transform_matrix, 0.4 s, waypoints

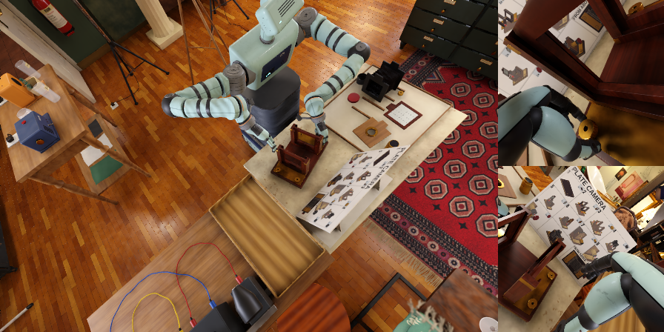R 458 -342 254, 0 0 -100, 99 17 0, 81, tips 13 -10 103, 18 89 104, 3 90 105. L 537 -84 42, 0 0 -100, -97 24 0, 17, tips 12 -19 105, 14 -60 106, 5 -36 62. Base. Camera 867 -563 1037, -43 12 -89, 63 75 -20
right matrix: -0.172 0.985 0.001 0.458 0.985 0.172 0.000 -0.342 0.000 0.001 -1.000 0.254; gripper: 0.081; thumb: 0.013 -0.010 0.103; index: 0.018 0.089 0.104; middle: 0.003 0.090 0.105
left matrix: -0.237 -0.971 -0.003 0.537 -0.971 0.237 -0.002 -0.084 0.003 0.002 -1.000 0.042; gripper: 0.017; thumb: 0.012 -0.019 0.105; index: 0.014 -0.060 0.106; middle: 0.005 -0.036 0.062
base: 0.000 0.000 0.000

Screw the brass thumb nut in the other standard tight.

right matrix: -0.172 0.985 0.001 0.458 0.985 0.172 0.001 -0.342 0.000 0.001 -1.000 0.254
left matrix: -0.138 -0.990 -0.020 0.538 -0.984 0.139 -0.113 -0.082 0.115 0.004 -0.993 0.059; gripper: 0.021; thumb: 0.013 -0.016 0.105; index: 0.013 -0.062 0.106; middle: 0.005 -0.036 0.063
